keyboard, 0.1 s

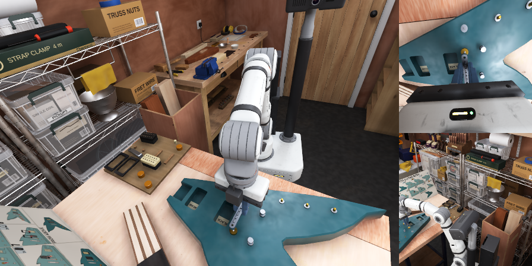R 44 472 284, 0 100 0, 84 0 -55, 12. Base. Camera 561, -8 61 79, 99 13 0

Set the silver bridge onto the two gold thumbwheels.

> d1 f3 w1 x12
